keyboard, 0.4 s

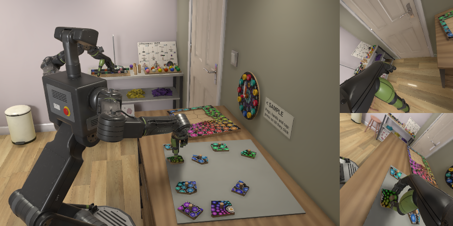R 27 700 1156, 0 100 0, 0 0 100, 25, tips 15 26 124, 24 66 125, 6 67 125, -10 40 66, -21 39 60. L -395 513 1798, 0 100 0, -64 0 -77, 96, tips 15 12 123, 21 -106 124, 4 -106 125, -13 -107 122, -28 -104 102. Base. Camera 748, 0 40 92, 100 0 0

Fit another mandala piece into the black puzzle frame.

R> f14
